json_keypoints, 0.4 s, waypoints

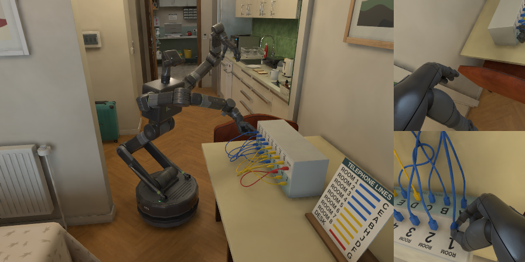R 737 -54 927, 100 -5 -8, -8 -4 -100, 0, tips 17 38 123, 16 58 125, 6 45 62, -10 43 56, -22 42 51. L 399 300 1266, 0 0 -100, -100 0 0, 96, tips 15 12 123, 21 -106 124, 4 -106 125, -13 -107 122, -28 -104 102. Base. Camera 1209 -1425 1557, -49 77 -40, 85 53 -2
{"right": {"points": [617.1, -47.9, 935.9, 737.3, -54.0, 936.6, 735.7, -54.8, 916.7], "thumb": [17.1, 37.9, 123.0], "index": [16.0, 57.8, 124.7], "middle": [6.4, 45.2, 62.4], "ring": [-9.9, 43.1, 56.2], "little": [-21.8, 42.0, 50.9]}, "left": {"points": [399.4, 300.1, 1385.7, 341.3, 300.0, 1265.8, 457.3, 300.0, 1265.6], "thumb": [15.0, 12.0, 123.1], "index": [21.1, -105.7, 124.2], "middle": [4.0, -106.2, 125.3], "ring": [-12.5, -106.9, 121.5], "little": [-28.1, -104.4, 102.2]}, "base": [0.0, 0.0, 0.000]}

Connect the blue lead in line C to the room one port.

{"right": {"points": [627.1, -40.5, 941.4, 747.4, -46.1, 938.6, 745.2, -47.4, 918.7], "thumb": [20.6, 72.2, 104.9], "index": [24.1, 21.0, 101.7], "middle": [6.4, 45.0, 63.0], "ring": [-10.0, 43.3, 56.1], "little": [-21.3, 41.5, 51.3]}, "left": {"points": [400.1, 299.7, 1385.5, 341.8, 299.8, 1265.7, 457.8, 299.8, 1265.4]}, "base": [-0.1, 0.0, 0.000]}
